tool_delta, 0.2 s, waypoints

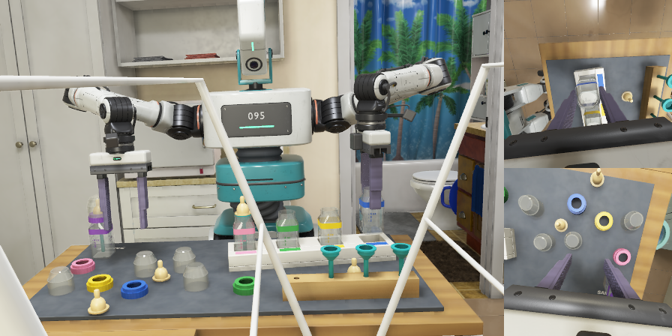R -306 310 1045, 0 100 -10, -100 1 5, 72. L 261 287 1061, 0 100 0, 6 0 -100, 49. Base. Camera 1285, -1 18 98, 100 5 0

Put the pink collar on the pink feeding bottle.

R501594538499495500500 L500500501500500500497
